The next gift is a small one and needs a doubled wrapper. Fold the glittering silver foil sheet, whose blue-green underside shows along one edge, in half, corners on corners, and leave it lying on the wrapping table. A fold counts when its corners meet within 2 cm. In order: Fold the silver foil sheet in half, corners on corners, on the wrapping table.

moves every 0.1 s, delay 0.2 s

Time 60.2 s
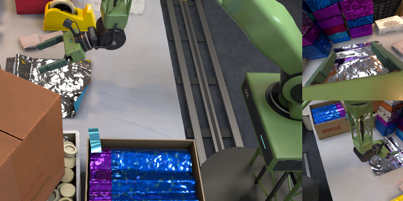C547 R437740503410539479478503598104e515602511

hold
B500496500
B500484500
B500469500
B500456500
B500449501
B500446501
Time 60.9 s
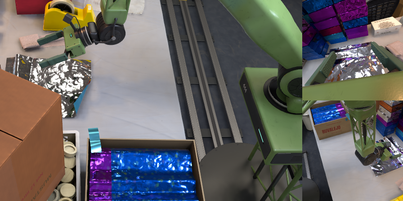C547 R437740512410539479479503598104e515602517

B500450500
B500459500
B500472500
B500487500
hold
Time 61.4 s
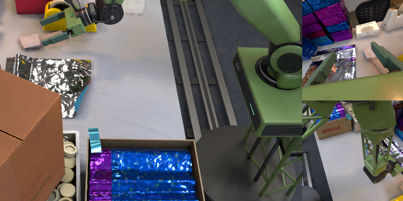C547 R434740537410539479478503598104e512602544

hold
hold
hold
hold
R503501494500497500460
R507503488501493499460
